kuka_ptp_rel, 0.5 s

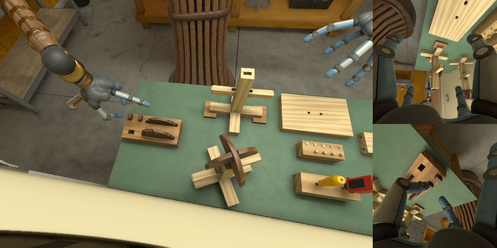R joints 70 83 -113 105 89 -57 -136, 609 -356 150, 5 28 -96, -98 19 1, 40, tips 0 -32 178, 145 0 159, 0 27 177, -146 0 157. L joints 94 61 -86 108 -84 89 68, 529 441 268, 10 -57 -82, 60 69 -41, 195, tips 0 110 179, 110 0 178, 0 -110 178, -109 0 179. Torso joints 469. Base. Camera 990 -24 802, -41 -7 -91, 1 100 -8

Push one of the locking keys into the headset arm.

R: PTP_REL {A1 -0.16, A2 -1.15, A3 -0.91, A4 -0.98, A5 -1.44, A6 0.59, A7 -1.10}
R: GRIP(36.3)
R: SET_thumb({thumb_x 0.0, thumb_y 3.8, thumb_z 0.9})
R: SET_index({index_x 1.2, index_y 0.0, index_z -0.2})
R: SET_middle({middle_x 0.0, middle_y 2.0, middle_z 1.6})
R: SET_ring({ring_x -0.1, ring_y 0.0, ring_z -1.0})
